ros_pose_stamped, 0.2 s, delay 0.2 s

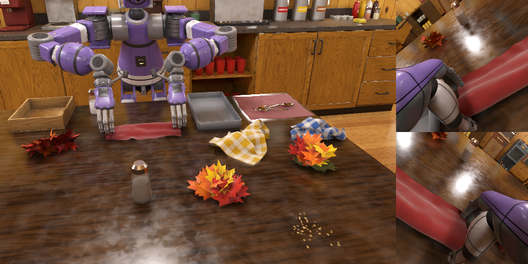R 604 -119 786, 0 -1 -100, 100 2 0, 70, tips 15 4 124, 21 89 126, 4 89 125, -13 90 122. L 602 117 786, 0 0 -100, -100 -1 0, 70, tips 15 -4 125, 21 -89 125, 4 -89 125, -13 -90 121. Base. Camera 1669 21 1258, -89 15 -44, 17 99 0
right_pose: {position: {x: 0.6043, y: -0.1188, z: 0.7860}, orientation: {x: 0.701, y: 0.713, z: -0.001, w: 0.002}}
right_gripper: {position: 0.0698}
right_thumb: {thumb_x: 0.0147, thumb_y: 0.0044, thumb_z: 0.1244}
right_index: {index_x: 0.0211, index_y: 0.0895, index_z: 0.1256}
right_middle: {middle_x: 0.0037, middle_y: 0.0890, middle_z: 0.1251}
right_ring: {ring_x: -0.0125, ring_y: 0.0902, ring_z: 0.1220}
left_pose: {position: {x: 0.6022, y: 0.1166, z: 0.7856}, orientation: {x: 0.711, y: -0.704, z: 0.000, w: 0.002}}
left_gripper: {position: 0.0701}
left_thumb: {thumb_x: 0.0151, thumb_y: -0.0038, thumb_z: 0.1248}
left_index: {index_x: 0.0213, index_y: -0.0888, index_z: 0.1254}
left_middle: {middle_x: 0.0037, middle_y: -0.0890, middle_z: 0.1253}
left_ring: {ring_x: -0.0126, ring_y: -0.0895, ring_z: 0.1215}
base: {forward: 0.0000, left: 0.0000, turn_left: 0.000}

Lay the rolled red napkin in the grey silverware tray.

right_pose: {position: {x: 0.6034, y: -0.1187, z: 0.7726}, orientation: {x: 0.702, y: 0.713, z: -0.001, w: 0.003}}
right_thumb: {thumb_x: 0.0148, thumb_y: 0.0044, thumb_z: 0.1244}
right_index: {index_x: 0.0210, index_y: 0.0896, index_z: 0.1256}
right_middle: {middle_x: 0.0038, middle_y: 0.0888, middle_z: 0.1250}
right_ring: {ring_x: -0.0125, ring_y: 0.0903, ring_z: 0.1220}
left_pose: {position: {x: 0.6024, y: 0.1156, z: 0.7719}, orientation: {x: 0.710, y: -0.704, z: 0.000, w: 0.002}}
left_thumb: {thumb_x: 0.0152, thumb_y: -0.0039, thumb_z: 0.1248}
left_index: {index_x: 0.0213, index_y: -0.0890, index_z: 0.1254}
left_middle: {middle_x: 0.0038, middle_y: -0.0891, middle_z: 0.1253}
left_ring: {ring_x: -0.0126, ring_y: -0.0897, ring_z: 0.1215}
